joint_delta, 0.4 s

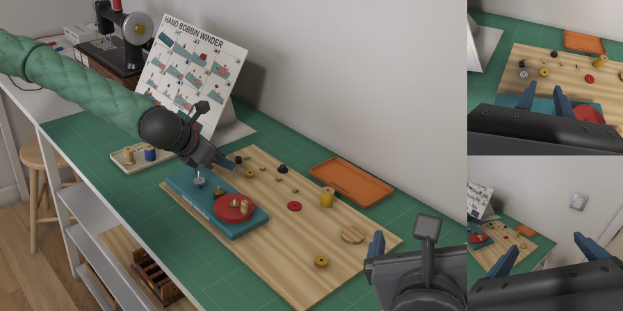R joints 13 56 20 138 -114 60 -10, 627 -397 299, 89 42 -17, 45 -79 43, 110. L joints 105 49 -110 124 -136 61 81, 779 139 86, 73 -14 -66, -19 -98 0, 35. Torso joints 498. Camera 129 -547 716, 59 60 -54, 71 -70 1

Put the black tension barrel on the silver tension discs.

R500500501501500500501500 L495490484396536440443497
